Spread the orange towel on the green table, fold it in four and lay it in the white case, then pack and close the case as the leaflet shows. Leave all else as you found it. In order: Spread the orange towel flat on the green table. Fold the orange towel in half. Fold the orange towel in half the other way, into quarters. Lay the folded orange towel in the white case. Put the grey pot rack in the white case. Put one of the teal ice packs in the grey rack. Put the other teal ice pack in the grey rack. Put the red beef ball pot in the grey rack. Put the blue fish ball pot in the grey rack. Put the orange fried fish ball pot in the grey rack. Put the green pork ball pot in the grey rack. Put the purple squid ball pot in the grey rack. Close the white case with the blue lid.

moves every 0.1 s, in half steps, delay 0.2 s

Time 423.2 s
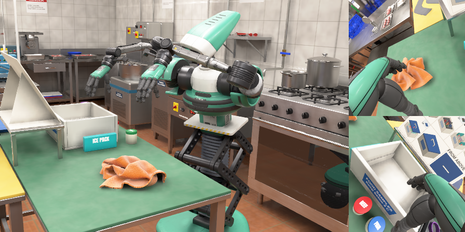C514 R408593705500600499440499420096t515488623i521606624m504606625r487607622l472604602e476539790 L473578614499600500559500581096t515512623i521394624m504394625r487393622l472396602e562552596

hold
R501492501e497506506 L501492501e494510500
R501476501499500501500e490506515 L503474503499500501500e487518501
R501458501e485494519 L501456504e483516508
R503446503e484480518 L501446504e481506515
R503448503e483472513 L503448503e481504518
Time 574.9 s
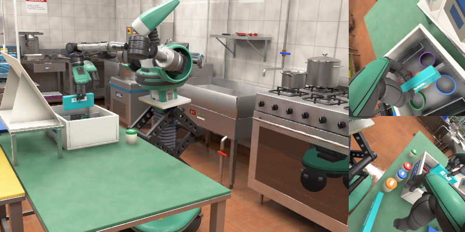C514 R386592756500600500556500417073t515502624i524591625m506591626r490540566l478539560e386554856 L385591680486595528445469577018t515469624i524436625m506436625r490458556l478458551e459533659

L452530566504502502500e450518549
L466540548e468518536
L482538525e484516518
L495528507
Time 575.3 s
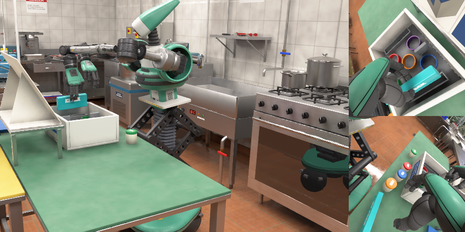C514 R386592757500600500556500417073t515502624i524591625m506591626r490540566l478539560e386554856 L373597696486594531446467577018t515469624i524436625m506436625r490458556l478458551e446537671

L500514497
L501504499501500501500
hold
hold
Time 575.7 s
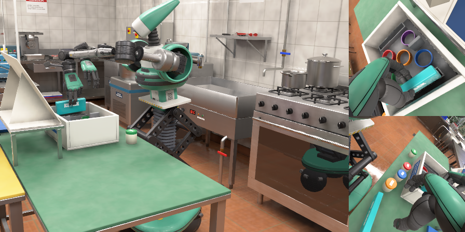C514 R386592756500600500556500417073t515502624i524591625m506591626r490540566l478539560e386554856 L371602698486594531446466577018t515469624i524436625m506436625r490458556l478458551e443540673

L501504504
L501510504
L503512503503500500500
L504510499506500503500
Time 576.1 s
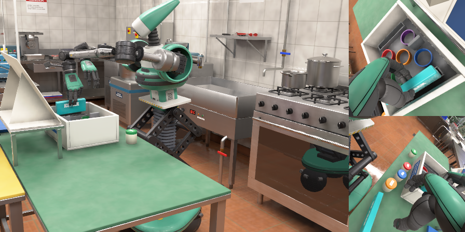C514 R386592756500600500556500417073t515502624i524591625m506591626r490540566l478539560e386554856 L372603698485594532446466577018t515469624i524436625m506436625r490458556l478458551e443540673

L503510497
L500510497
L499506499499500501500
L496504498497500503500t501483494m500511495r500499499
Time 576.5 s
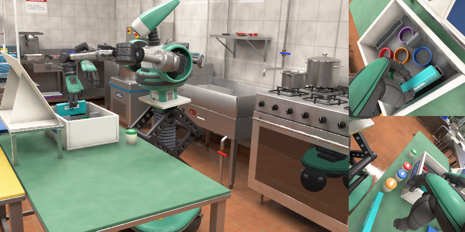C514 R386592756500600500556500417073t515502624i524591625m506591626r490540566l478539560e386554856 L372605698484593534447463576018t515469624i524436625m506436625r490458556l478458551e444541672

L500502500497498506500
L504504502495498507500
L507502499496500504500
L507502496496500498500
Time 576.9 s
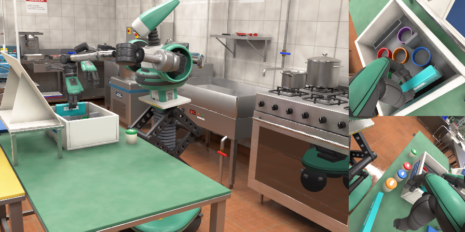C514 R386592757500600500556500417073t515502624i524591625m506591626r490540566l478539560e386554856 L371607698481593532447463577018t515469624i524436625m507436625r490457556l478458551e444542671

L500504503489500491500
L493506510482500487500
L491508514482500487500
L494504511488500492500
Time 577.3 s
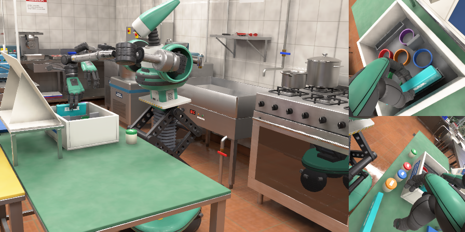C514 R387592756500600500556500417073t515502624i524591625m506591626r490540566l478539560e386554856 L372607698484595526446470579018t515469624i524436625m507436625r490457556l478458551e444541672

hold
hold
hold
hold
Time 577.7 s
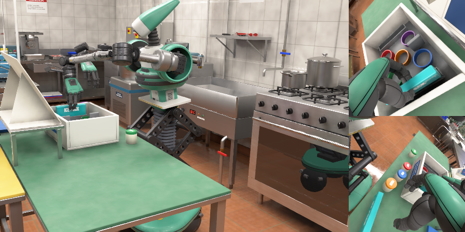C514 R386592756500600500556500417073t515502624i524591625m506591626r490540566l478539560e386554856 L371609699489598519445478581018t515469624i524436625m507437625r490457556l478458551e439542679

L498506504496500498500
L497512506493500495500
L498516504
L499516501
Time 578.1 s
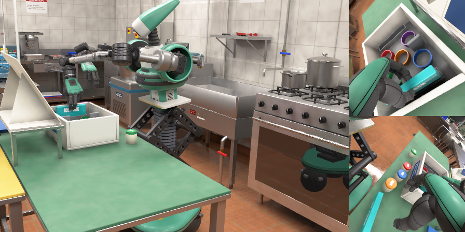C514 R386592756500600500556500417073t515502624i524591625m506591626r490540566l478539560e386554856 L371610699490598517445480581018t515469624i524436625m507437625r490457556l478458551e439543679

hold
hold
L501502501
hold
L500502500t501487496i499507498m499508497
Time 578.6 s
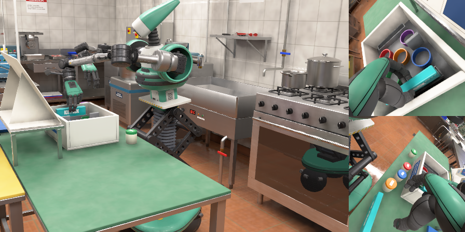C514 R387592756500600500556500417073t515502624i524591625m506591626r490540566l478539560e386554856 L371612700491598516445482581018t515469624i523436625m507437625r490457556l478458551e437544681

R491500503 Lt500495499i500502499m500503499
R479498506 Lt500501500i500499500m500499500
R457498513 L500500500t500501500i500498500
R438496519 L500496500t500501500i500498500m500498500
R420496525 L500486500t500502500i500498500m500497500
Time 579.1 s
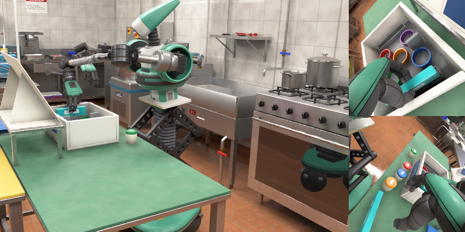C514 R385592757500600500556500417073t515502624i524591625m506591626r490540566l478539560e386554856 L371612700491598516445482581020t515470624i524436625m507436625r490457556l478458551e437544681

R407496529 L500474503t500506500i500494500m500494500r500501501l500501501e500480506
R403496530 L501454507500504500500t500509500i500492500m500492500r500501502
R403494530 L504438516499510499500r500502506l500502505
R403494530 L509440533497520497500r500501504
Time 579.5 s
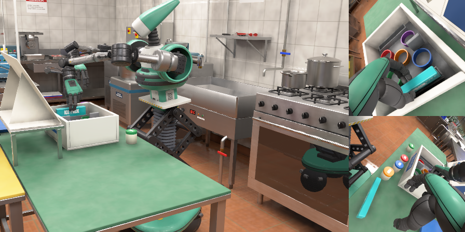C514 R369591762501600500556499417073t515502624i524591625m506591626r490540566l478539560e386555856 L371610700491598516445482581026t515473624i524432625m507432625r490457556l478459551e438543681

R404494529 L512454551496530498500m499498500r500503504
R413496526e480494472 L513472561496536498500r500502503l501501503
R428500523 L515486563496536498500r500501503l501501503e494502511
R456506514 L515492563496536498500r500500502e491522505
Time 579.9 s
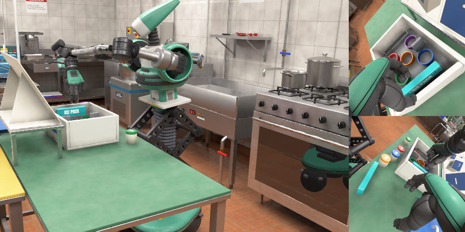C514 R348590769501600500556499417073t515502624i524591625m506591626r490540566l478539560e382555851 L372598706493599515456484588039t515480624i524426625m507426625r490459561l478461556e438536683

R480514505 L515494563496536498500r500500502l500500502e491520508
R496512501 L515494563496536498500r500500502e491506517
R500502500 L515494563496536501500r500499501e492488524
L516500564496536501500r500499501e493490522
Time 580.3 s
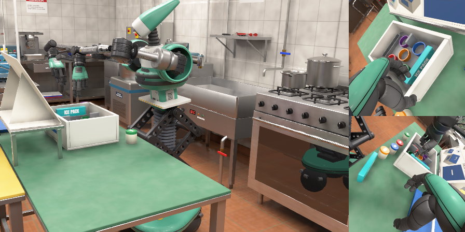C514 R338592772501600500556499417073t515502624i524591625m506591626r490540566l478539560e379555847 L376596720498599513481487597040t515481624i524426625m506425625r490461564l479462558e437538685

L517508563496536501500e492494524
L516520561496536498500e488510525
L513526561496536501500e485528522
L516536564496536501500
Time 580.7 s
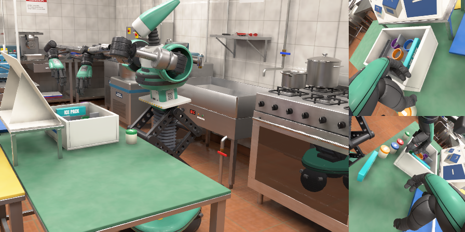C514 R338592772501600500556500417073t515502624i524591625m506591626r490540566l478539560e379555847 L379596733501600509507491599040t515481624i524426625m506425625r490460566l478461559e435536690

R500500500 L517540563496536501500e485534525
L517542563496536501500e486538524
L517544563497536503500e488546522
L516542561497536503500e489552524
